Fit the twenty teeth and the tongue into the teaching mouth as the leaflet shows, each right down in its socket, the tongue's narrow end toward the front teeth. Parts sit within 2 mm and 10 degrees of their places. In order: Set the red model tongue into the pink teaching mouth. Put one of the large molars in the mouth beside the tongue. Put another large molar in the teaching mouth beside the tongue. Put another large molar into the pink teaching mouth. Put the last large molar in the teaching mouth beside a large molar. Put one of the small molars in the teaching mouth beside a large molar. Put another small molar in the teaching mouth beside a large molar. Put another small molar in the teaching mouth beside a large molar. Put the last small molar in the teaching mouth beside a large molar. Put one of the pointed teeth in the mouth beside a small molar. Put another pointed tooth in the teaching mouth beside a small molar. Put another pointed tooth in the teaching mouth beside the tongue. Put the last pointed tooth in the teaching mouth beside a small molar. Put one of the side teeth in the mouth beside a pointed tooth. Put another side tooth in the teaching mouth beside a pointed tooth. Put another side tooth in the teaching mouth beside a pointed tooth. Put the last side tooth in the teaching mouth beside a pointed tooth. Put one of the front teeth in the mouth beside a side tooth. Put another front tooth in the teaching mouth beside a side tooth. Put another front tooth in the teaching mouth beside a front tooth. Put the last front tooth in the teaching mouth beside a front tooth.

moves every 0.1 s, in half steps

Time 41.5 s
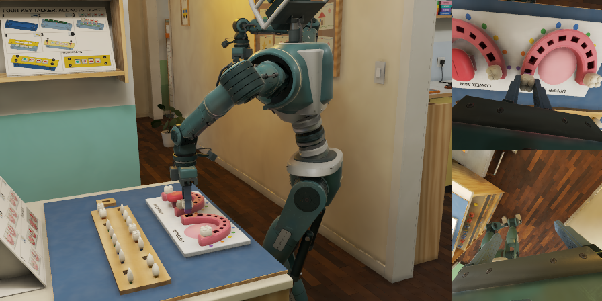C515 R516558760500600500535500594110e589506775 L469631575500600500523500403026e509534527

L506510498
L506516498500498500500
L502518500
L500520500
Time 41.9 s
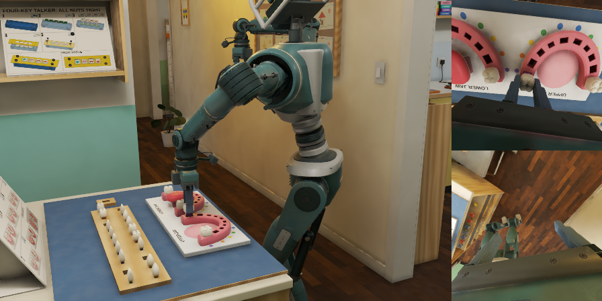C515 R516558760500600500535500594110e589506775 L469635575500600500525500403026e508535527

L500520500
L500518500
L500514500
hold
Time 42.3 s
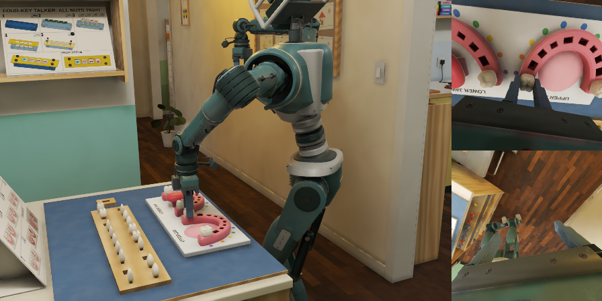C515 R516558760500600500535500594110e589506775 L469638575500600500525500403026e506537527

hold
hold
L500500500500500500514
L500494500500500500512
L500476500
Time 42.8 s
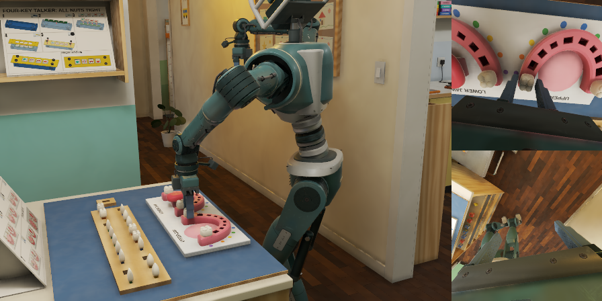C515 R516558760500600500535500594110e589506775 L469637575500600500525500403038e506537527

L498456500
L490456504500506500500
L474466510500516500500
L440482523500534500500
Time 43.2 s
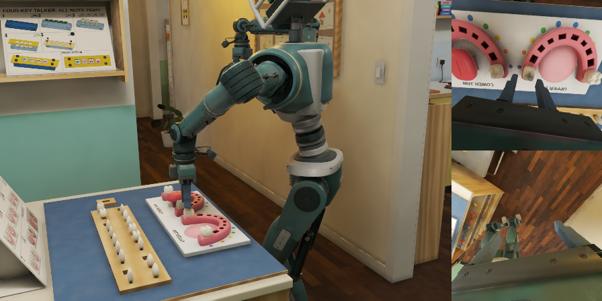C515 R516558760500600500535500594110e589506775 L467629576500600500519500402038e508534527

L408494533500550500500
L389500543500562500500
L381500548500568500500
L377500548500572502500e417564557
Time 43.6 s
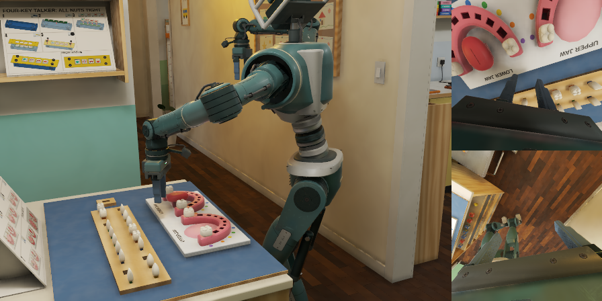C515 R516558760500600500535500594110e589506775 L448628583500600500483501402038e494549533

L375500548500572502500
L375498548498572502500
L377500548498570502500
L377500546500568504500
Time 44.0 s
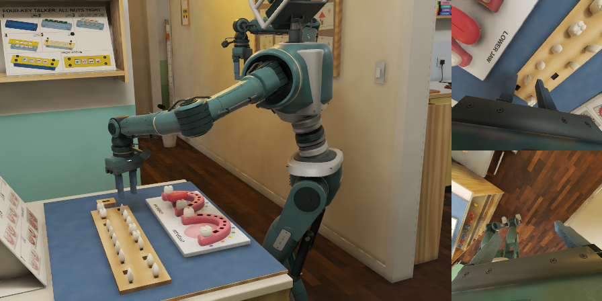C515 R516558760500600500535500594110e589506775 L417628594501600500430501428038e476560550

L385504542500566504500
L410516533500552504500
L438530523498534504500
L466546508498518502500
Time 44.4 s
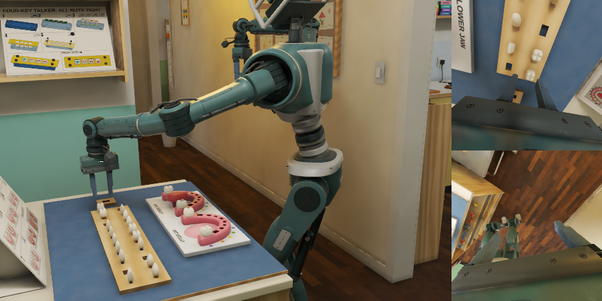C515 R516558760500600500535500594110e589506775 L399631601501600501409501458038e464563569

L486554500
L498550498
L500538498
L500522500500500502500
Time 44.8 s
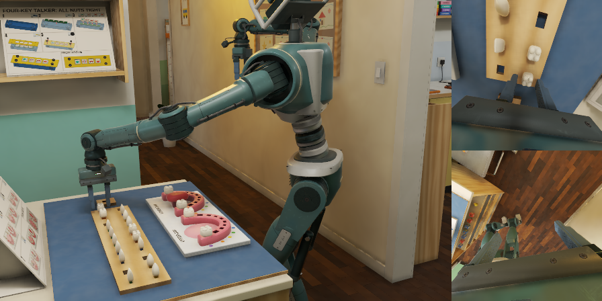C515 R516558760500600500535500594110e589506775 L397642601501600500407501463038e463567574

L498510498
hold
hold
hold
L500500500500500500478
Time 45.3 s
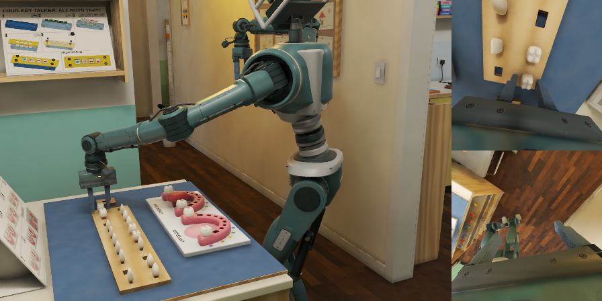C515 R516558760500600500535500594110e589506775 L396643601500600500407500463038e463568575

hold
hold
hold
hold
